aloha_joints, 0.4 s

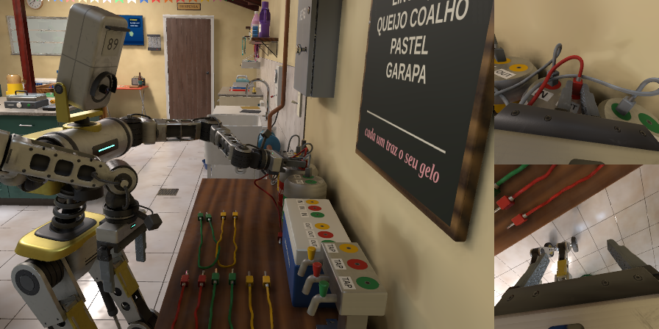R joints -29 121 24 126 108 -68 46, 344 -290 102, 0 0 -100, 0 -100 0, 110. L joints 87 47 -95 100 4 -84 96, 630 319 199, 84 52 -15, 52 -85 0, 17. Torso joints 409. Base. Camera 768 -912 553, -24 93 -28, 97 26 2
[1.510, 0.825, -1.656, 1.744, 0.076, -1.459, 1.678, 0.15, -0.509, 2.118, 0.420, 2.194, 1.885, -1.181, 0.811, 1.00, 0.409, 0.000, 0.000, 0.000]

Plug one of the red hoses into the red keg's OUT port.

[1.510, 0.826, -1.656, 1.745, 0.078, -1.458, 1.676, 0.29, -0.513, 2.119, 0.420, 2.193, 1.884, -1.179, 0.811, 1.00, 0.409, 0.000, 0.000, 0.000]
